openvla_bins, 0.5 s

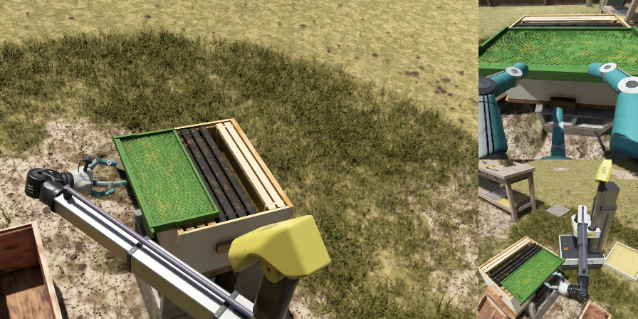R -406 65 1642, 78 -2 63, 23 94 -24, 90, tips 0 -53 147, 46 26 146, -46 26 146. Camera 1894, 14 -74 -66

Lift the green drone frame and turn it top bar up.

127 131 130 128 128 128 162 128 128 128 128 128 128 128 128 128
